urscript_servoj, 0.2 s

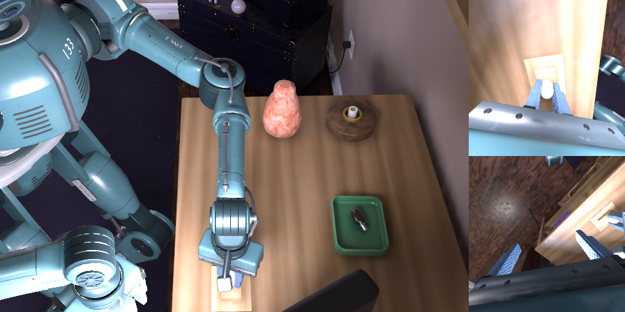R joints 105 51 -93 94 -80 98 -137, 482 -268 973, 0 0 -100, 0 100 0, 110. L joints 82 2 -90 59 83 -86 160, 534 -24 801, 0 0 -100, -98 -22 0, 21. Torso joints 304. Base. Camera 841 -493 1823, -35 55 -76, 84 54 0
servoj([1.8408, 0.8891, -1.6249, 1.6384, -1.3894, 1.7143, -2.3832]) # right
rq_move(0) # right
servoj([1.4231, 0.0282, -1.5634, 1.0277, 1.4428, -1.4983, 2.7942]) # left
rq_move(206) # left
set_torso([0.304])
set_base([0.000, 0.000, 0.0000])

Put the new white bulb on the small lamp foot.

servoj([1.8387, 0.8904, -1.6258, 1.6410, -1.3910, 1.7114, -2.3823]) # right
servoj([1.4473, 0.0350, -1.5549, 1.0408, 1.4584, -1.5191, 2.8028]) # left
rq_move(225) # left
set_torso([0.306])
set_base([0.000, 0.000, 0.0001])
